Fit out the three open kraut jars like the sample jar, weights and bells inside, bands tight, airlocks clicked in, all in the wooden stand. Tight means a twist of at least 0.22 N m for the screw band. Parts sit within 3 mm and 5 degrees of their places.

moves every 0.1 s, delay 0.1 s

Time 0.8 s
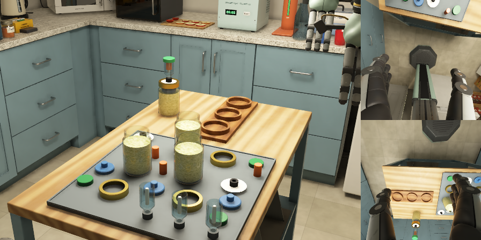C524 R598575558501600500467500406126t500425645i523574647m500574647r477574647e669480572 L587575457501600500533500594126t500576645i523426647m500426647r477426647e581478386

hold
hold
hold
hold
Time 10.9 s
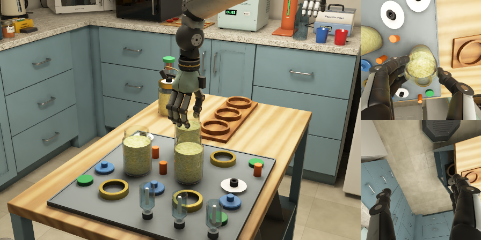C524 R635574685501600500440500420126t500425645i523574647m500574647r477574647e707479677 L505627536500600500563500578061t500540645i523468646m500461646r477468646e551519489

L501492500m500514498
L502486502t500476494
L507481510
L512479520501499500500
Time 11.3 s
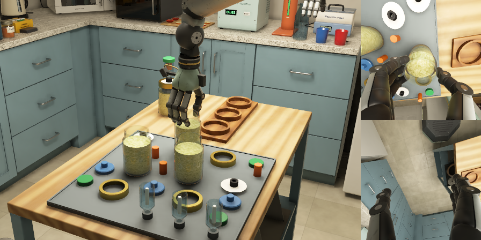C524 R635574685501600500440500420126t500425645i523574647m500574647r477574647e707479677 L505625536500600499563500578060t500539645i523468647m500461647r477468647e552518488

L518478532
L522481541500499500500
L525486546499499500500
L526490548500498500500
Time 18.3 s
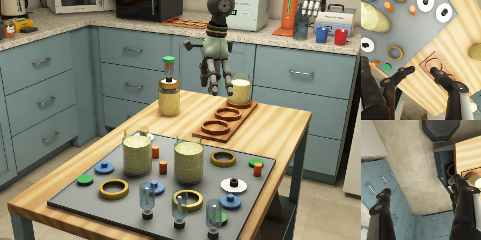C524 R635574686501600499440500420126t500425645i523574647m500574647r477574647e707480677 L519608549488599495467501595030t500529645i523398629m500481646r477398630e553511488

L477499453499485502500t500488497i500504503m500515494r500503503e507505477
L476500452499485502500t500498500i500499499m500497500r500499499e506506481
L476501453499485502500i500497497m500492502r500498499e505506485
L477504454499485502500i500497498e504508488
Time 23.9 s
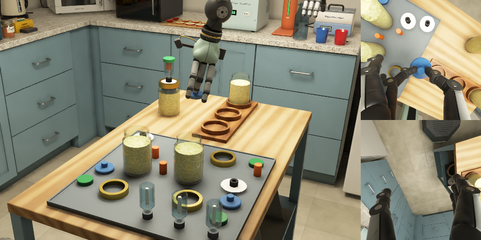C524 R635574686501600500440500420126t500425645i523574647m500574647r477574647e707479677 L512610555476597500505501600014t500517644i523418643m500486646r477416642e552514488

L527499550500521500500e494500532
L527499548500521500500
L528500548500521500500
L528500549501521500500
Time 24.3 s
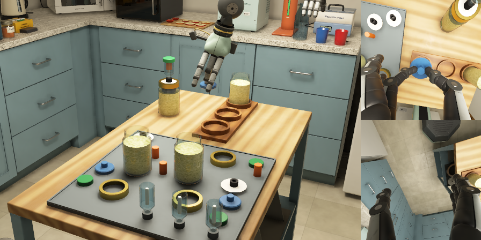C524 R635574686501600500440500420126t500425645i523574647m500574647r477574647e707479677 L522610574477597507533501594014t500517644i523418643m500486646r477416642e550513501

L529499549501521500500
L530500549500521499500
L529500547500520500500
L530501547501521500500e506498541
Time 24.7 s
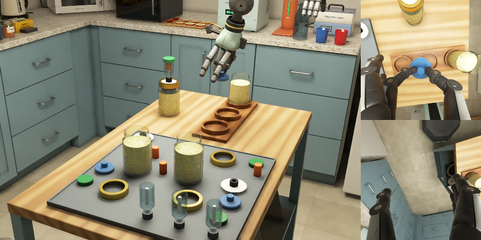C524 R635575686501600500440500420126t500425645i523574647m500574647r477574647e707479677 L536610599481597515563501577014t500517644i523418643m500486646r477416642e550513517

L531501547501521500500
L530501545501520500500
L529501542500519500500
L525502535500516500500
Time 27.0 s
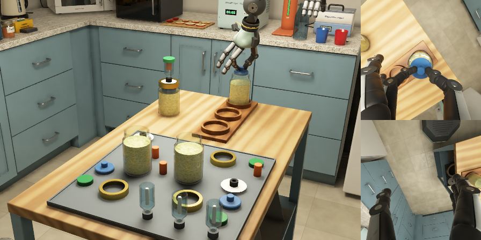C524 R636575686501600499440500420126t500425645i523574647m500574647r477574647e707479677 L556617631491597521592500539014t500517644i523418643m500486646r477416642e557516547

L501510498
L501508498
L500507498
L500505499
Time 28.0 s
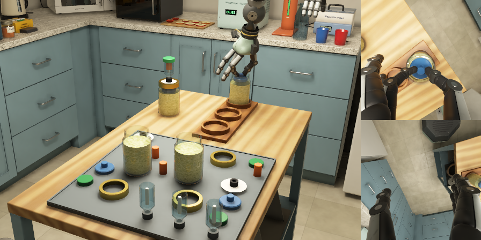C524 R635575686501600499440500420126t500425645i523574647m500574647r477574647e707479677 L556623631491597521592500539014t500517644i523418643m500486646r477416642e557520548

Lt500499500m500502500
Lt500501500m500499500r500499500
Lr500499500
Lt500501500
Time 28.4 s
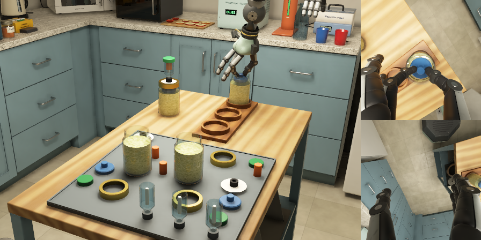C524 R635575686501600499440500420126t500425645i523574647m500574647r477574647e707479677 L556623631491597521592500539016t500518645i523418643m500484647r477416642e557520548

Lt500501500m500499500
Lt500503500i500491495m500497500r500492495
Li500488493r500488492
Li500487492m500497500r500486490
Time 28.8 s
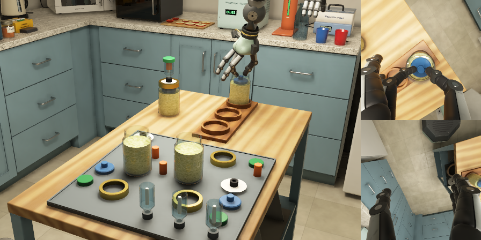C524 R636575686501600499440500420126t500425645i523574647m500574647r477574647e707479677 L556623631491597521592500539019t500519645i523413640m500483647r477412640e557520548

Li500490493
Li500493495
hold
L501498498t500502500
L501493498t500502501r500499499
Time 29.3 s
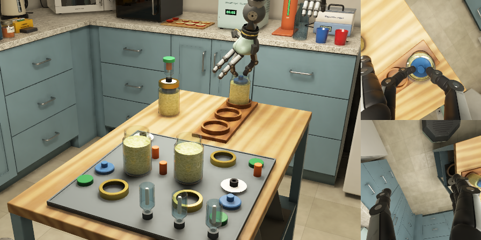C524 R635575686501600499440500420126t500425645i523574647m500574647r477574647e707479677 L556623631491597521592500539021t500520644i523400631m500481646r477401632e557520548

L499487498t500504501m500497500
L494483494500499500500t500506500i500499499m500495500r500498499
L488481489m500494500r500498498
L478483481500498500500t500504500i500498498m500496500
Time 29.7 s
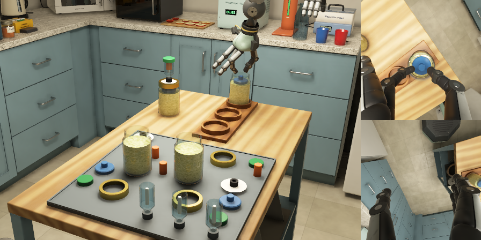C524 R636575686501600499440500420126t500425645i523574647m500574647r477574647e707479677 L555618630491597521592500539027t500523645i523400631m500479646r477400631e557517546

L469486474500498500500i500497497r500499499
L463489468501497500500
L460490465501497500500r500499499
L460492465500497500500i500496497
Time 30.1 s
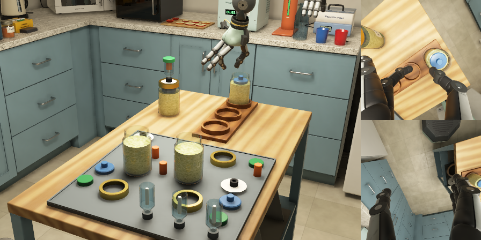C524 R635575686501600499440500420126t500425645i523574647m500574647r477574647e707479677 L543612620490597521591500542034t500527645i523400632m500475646r477398629e553514535

L460494464500497500500
L460495465500497500500i500498498
L459496464500497500500
L460498464500497500500
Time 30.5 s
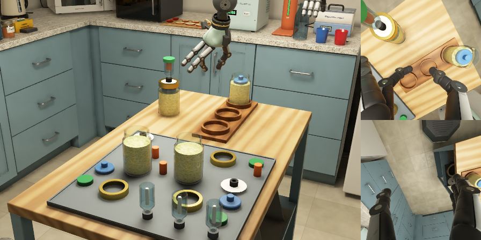C524 R635575686501600499440500420126t500425645i523574647m500574647r477574647e707480677 L525610605489597521589500546034t500527645i523397629m500475646r477398629e550513522

L461500464500497500500
L462502465500498500500
L460504463500497500500e499504489
L462507465500497501500e499505494
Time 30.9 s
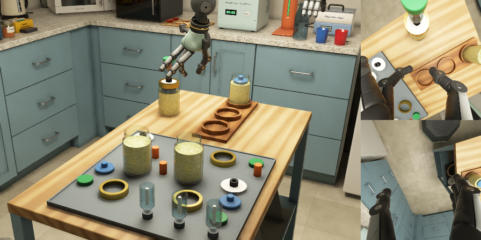C524 R635574686501600500440500420126t500425645i523574647m500574647r477574647e707479677 L507610590489597521587500550034t500527645i523397629m500475646r477398629e549514513

L462510464500497501500e499508495
L464515464500497500500
L465517467501497500500
L467521468500497501500
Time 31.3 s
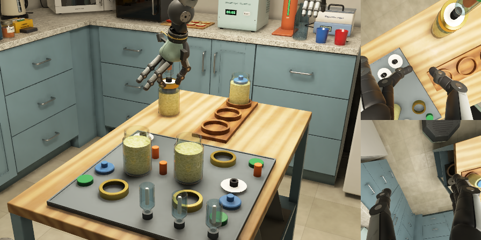C524 R635575686501600499440500420126t500425645i523574647m500574647r477574647e707480677 L492614576488597520585500553034t500527645i523397629m500475646r477398629e549517509

L468527468500497501500
L472532474500497501500
L476536476500497501500
L484536484
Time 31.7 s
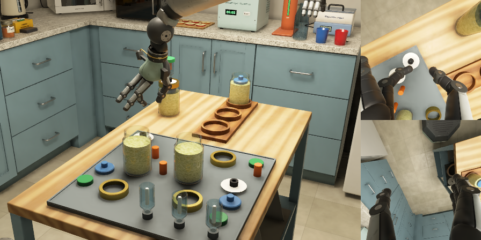C524 R635574685501600500440500420126t500425645i523574647m500574647r477574647e707480677 L476627561487597520582499557034t500527645i523397629m500475646r477398629e548525513

L492532490500498501500
L497526495
L500516498
L502507499
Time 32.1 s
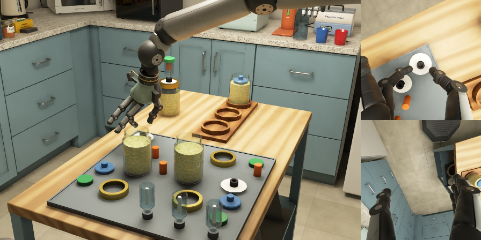C524 R635574686501600500440500420126t500425645i523574647m500574647r477574647e707480677 L471641556486597519581500559034t500527645i523397629m500475646r477398629e549538520

hold
L502499499
hold
hold
L502501500
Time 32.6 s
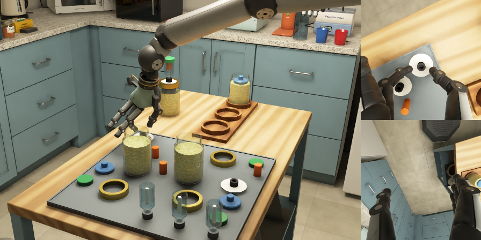C524 R635574686501600500440500420126t500425645i523574647m500574647r477574647e707480677 L471643556486597519581500559034t500527645i523397629m500475646r477398629e550540520

L502504500500499501500
L502507500
L502509499t500498500m500502500
L502509500t500495500m500505500
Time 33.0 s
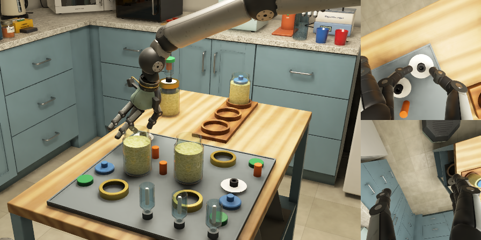C524 R635574686501600500440500420126t500425645i523574647m500574647r477574647e707480677 L471645557485597519580501560034t500527645i523397629m500475646r477398629e550541521

L502508499t500495500
L502505500t500495500m500505500
L502502499t500495500m500505500
Lt500495500m500505500
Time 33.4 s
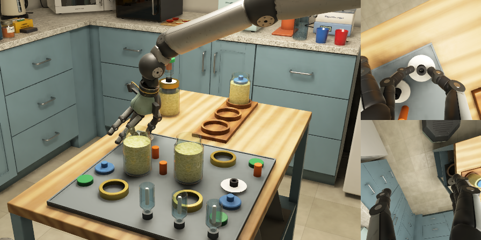C524 R635574686501600500440500420126t500425645i523574647m500574647r477574647e707480677 L470649557485597519580501560025t500522645i523397629m500479646r477398629e551545523

Lt500495500m500505500
Lt500499500m500501500
Lt500497499i500502501m500505498r500501502
Lt500495498i500506505m500509497r500504504
Li500506505r500506505
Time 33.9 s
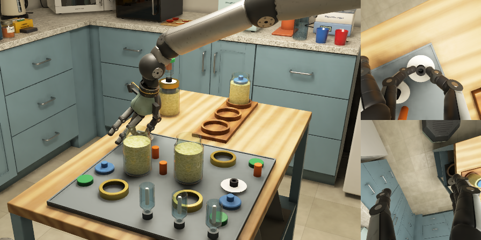C524 R635574686501600500440500420126t500425645i523574647m500574647r477574647e707480677 L471650557485597519580501560018t500519645i523399630m500483647r477398629e551545523

L502498499t500494498i500506505m500509497r500506505
L502493499i500506505r500506505
L503485500500501500500i500507505r500506505
L506473502501502500500i500507504r500507505
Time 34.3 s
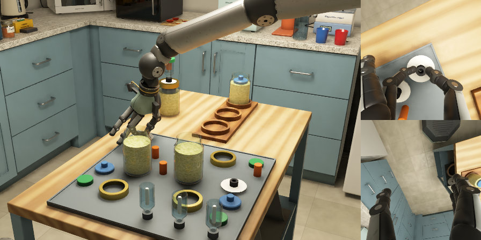C524 R635575686501600500440500420126t500425645i523574647m500574647r477574647e707480677 L471648557485597519580501560017t500518645i523406636m500484646r477405635e551544523

L510464507501504500500i500506504r500503502
L518459513500505500500i500506503
L526457520499506500500i500506503r500502501
L531461526499506500500
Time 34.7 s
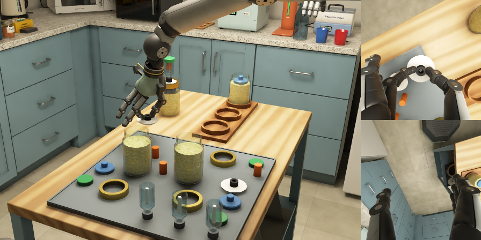C524 R635574685501600500440500420126t500425645i523574647m500574647r477574647e707480677 L476633561486597521584501555017t500518645i523414641m500484646r477409639e548530515

L535468529500506499500r500503502
L538473532500506499500r500503502
L539477532500506499500e503478504
L541480535500507499500e503481509
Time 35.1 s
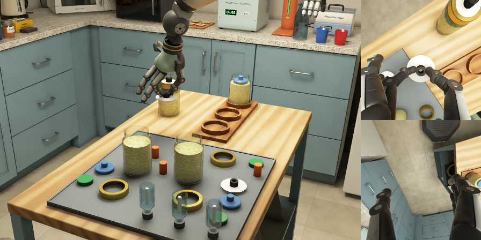C524 R635575686501600499440500420126t500425645i523574647m500574647r477574647e707480677 L491620574488597522588501547017t500518645i523417642m500484646r477413641e549517510

L540484534500507500500
L541488535500506500500
L542490535500506499500
L543493535500506499500
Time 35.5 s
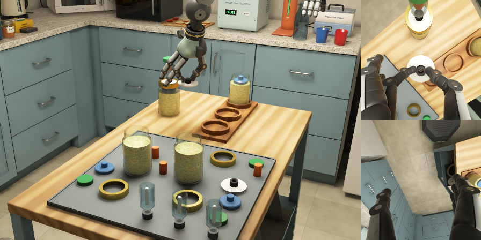C524 R635574686501600500440500420126t500425645i523574647m500574647r477574647e707480677 L508614590490597523592501538017t500518645i523417642m500484646r477414641e550510513

L544496536500506499500
L542498535500506500500
L543499535500507500500
L543500534500506500500
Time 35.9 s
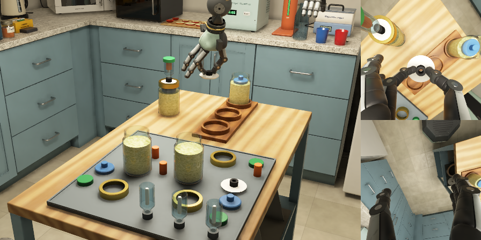C524 R635575686501600500440500420126t500425645i523574647m500574647r477574647e707480677 L527612606493597523596500530017t500518645i523417642m500484646r477414641e551508522

L543501534500506500500
L543501535500506500500
L541501533500506500500
L535502528501505499500
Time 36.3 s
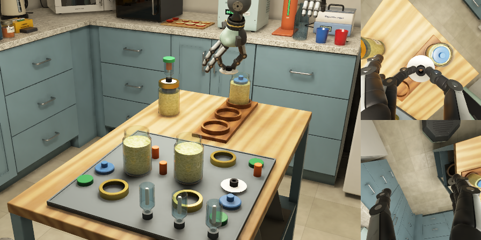C524 R635575686501600500440500420126t500425645i523574647m500574647r477574647e707480677 L545613621495597523598500521017t500518645i523417642m500484646r477414642e554508535

L530504523501505499500
L518505513
L509507506
L503505501
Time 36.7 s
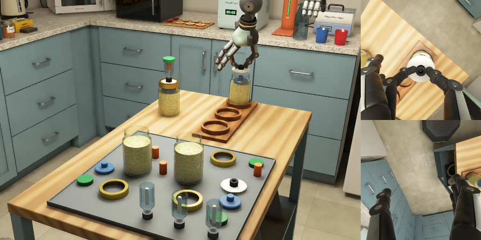C524 R636575686501600499440500420126t500425645i523574647m500574647r477574647e707480677 L556615630497597524599500516017t500518645i523417642m500484646r477414642e557510544

hold
hold
hold
L501500498
L500501498500501501500
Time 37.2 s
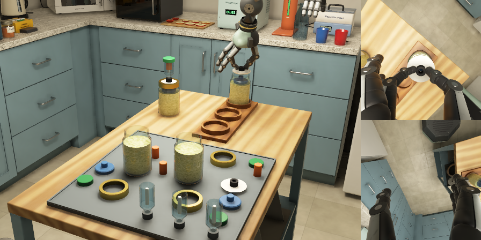C524 R635575686501600499440500420126t500425645i523574647m500574647r477574647e707480677 L557616630497597524599499515017t500518645i523417642m500484646r477414642e557511545

L500502498
L500501499500500500500
hold
hold
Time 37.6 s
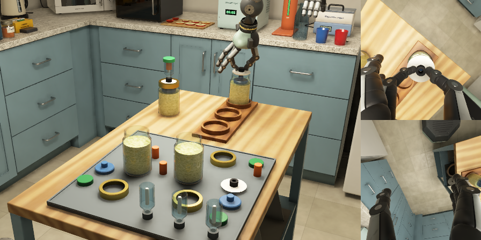C524 R635575686501600499440500420126t500425645i523574647m500574647r477574647e707480677 L556617630496597524599500515017t500518645i523417642m500484646r477414642e557511545

hold
L501501499
L500503500
L500504500
L500504499t500496499m500506498
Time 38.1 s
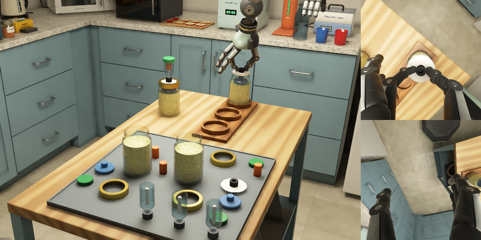C524 R635575686501600499440500420126t500425645i523574647m500574647r477574647e707480677 L557618630497597524599500515017t500518645i523417642m500484646r477414642e557512546

L501503499t500499499m500502499
L501502499t500501500m500499500
hold
Lt500501500m500499500
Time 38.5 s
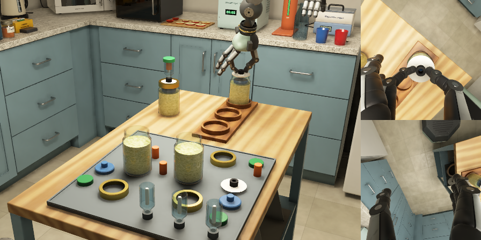C524 R636575686501600499440500420126t500425645i523574647m500574647r477574647e707480677 L556619631496597524599500515019t500519645i523417642m500482647r477414642e557513546

Lt500502500
Lt500504500m500497500
Lt500507501i500493496m500494500r500495496
Lt500508501i500487492m500493500r500490493
Lt500508501i500485490m500494500r500488492
Li500488492m500498500r500489492
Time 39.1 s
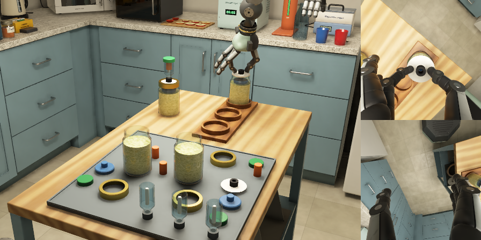C524 R635575686501600499440500420126t500425645i523574647m500574647r477574647e707480677 L556619631497597524599500515030t500524645i523409637m500476647r477407637e557513546

L500498498t500505500i500493495m500501500r500493494
L500496498t500504500i500496497
L501492499t500501500i500498498r500498498
L501489499t500497500
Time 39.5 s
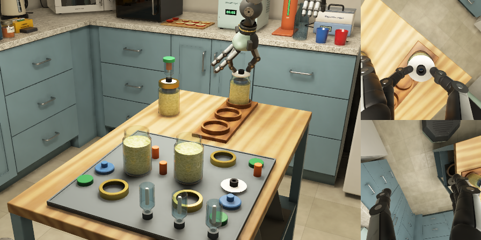C524 R635575686501600499440500420126t500425645i523574647m500574647r477574647e707480677 L556618631497597524599500515035t500529645i523399631m500476647r477401632e557513546

L500491498r500497498
L500494498t500497500i500497497r500496496
L500497498i500497497r500497497
L500498499
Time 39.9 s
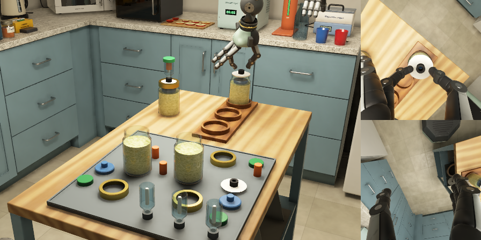C524 R636575686501600499440500420126t500425645i523574647m500574647r477574647e707480677 L557615631496597524599500515032t500526645i523399631m500476647r477399630e557511546

hold
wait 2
Lt500508503i500501501m500492502r500505504
Lt500524505i500511507m500475504r500514510
Lt500538503i500520513m500464503r500523515
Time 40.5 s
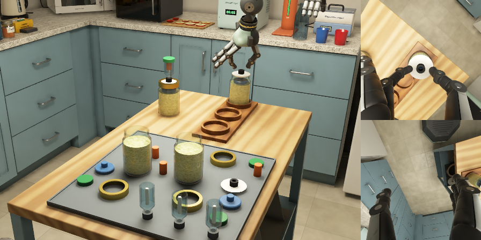C524 R635575686501600499440500420126t500425645i523574647m500574647r477574647e707480677 L556615631496597524599500515034t500527645i523400632m500475647r477398630e557511546

Lt500541498i500518511m500465499r500523513
Lt500528496i500516508m500472496
Lt500516496r500508504
Lt500510497
